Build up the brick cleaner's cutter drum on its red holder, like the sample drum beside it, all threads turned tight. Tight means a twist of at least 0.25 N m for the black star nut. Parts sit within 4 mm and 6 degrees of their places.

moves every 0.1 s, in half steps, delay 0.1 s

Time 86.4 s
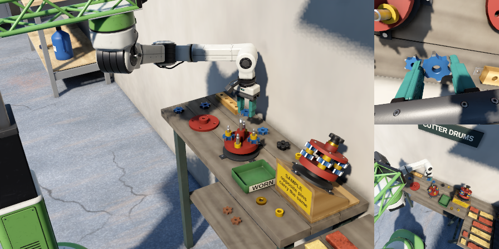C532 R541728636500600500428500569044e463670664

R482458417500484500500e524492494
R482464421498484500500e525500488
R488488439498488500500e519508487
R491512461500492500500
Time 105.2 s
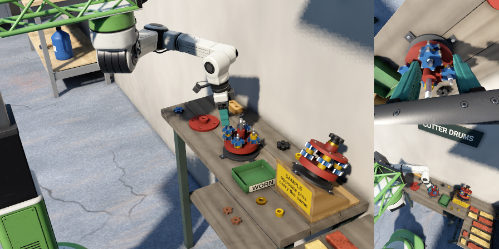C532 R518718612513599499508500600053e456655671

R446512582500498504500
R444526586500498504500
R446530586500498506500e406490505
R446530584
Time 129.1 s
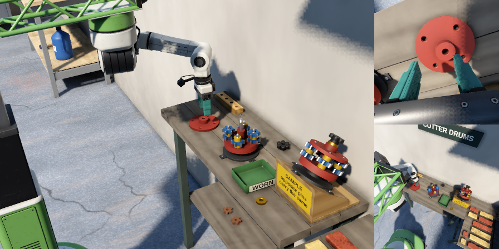C532 R499734654501600500472501596055e421655673

R495534510
hold
hold
hold
hold
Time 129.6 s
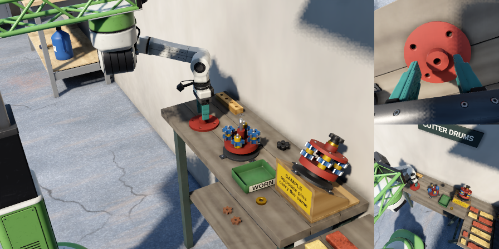C532 R499739655500600500473500596055e421658673

R500514502
R500530502
R500536502
R500530500
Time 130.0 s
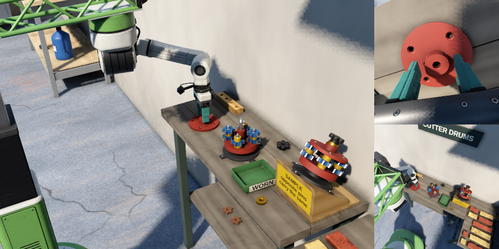C532 R499743655500600500473500596055e421660672

R500518500
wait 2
R500498498500500500460
R500498500500500500460
R500498500500500500460
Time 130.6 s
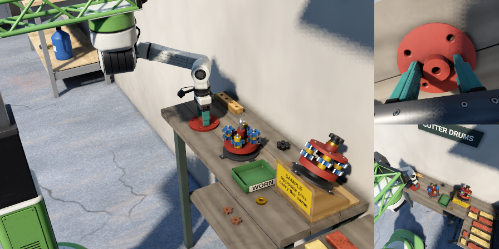C532 R499746656500600500473500596055e422662672

hold
R500500500500500500460
R500500500500500500490
R500498500500500500490
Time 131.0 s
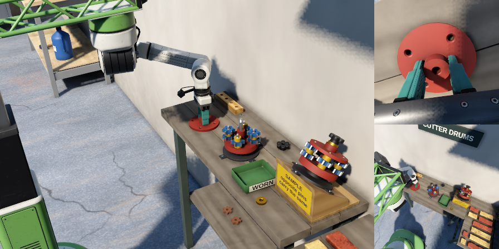C532 R499746656500600500473500596039e422662672

R500486500500500500490
R500470500e498476506
R502446498
R504428494
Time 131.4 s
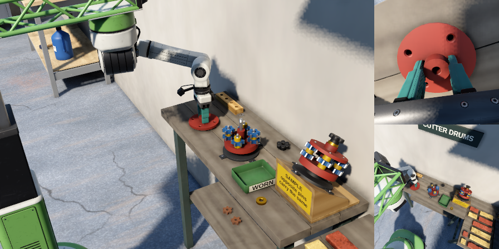C532 R499743656500600500473500596039e422661672

R509406485
R514398477
R525406460e524486504
R536422445e544500503
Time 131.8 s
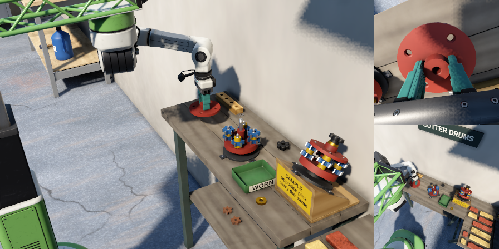C532 R502722650500600500473500596039e424652674

R545442431e566496503
R548458420e580488502
R550466416e588490498
R552466416e590492494
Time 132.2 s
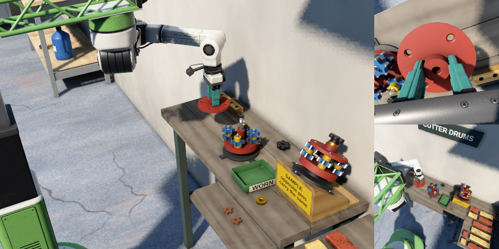C532 R511714636500600500473500596039e436651675

R552468416e595486487
R552468418e597472483
R550468418e598472475
R550468418e594484469
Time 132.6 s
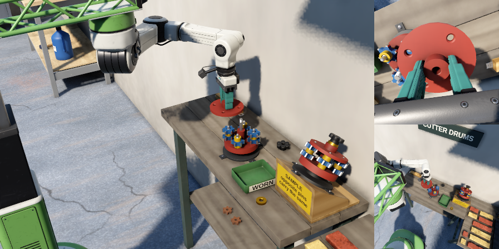C532 R522708618500600500472500596039e457648672

R545478427e584492466
R538490439e564498471
R523504460e541506479
R513514479e519512489
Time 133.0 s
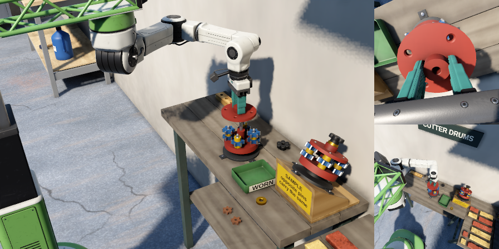C532 R532706603500600500473500596039e475646665

R504510494e506508496
Re500500500
hold
hold
R500502500
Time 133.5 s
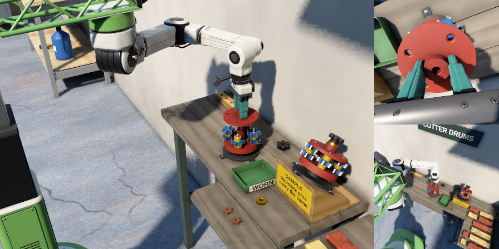C532 R532709602500600500473500596039e477648663

R500512500
R498520498e500510498
R498524500e498514498
R500526500e498516498
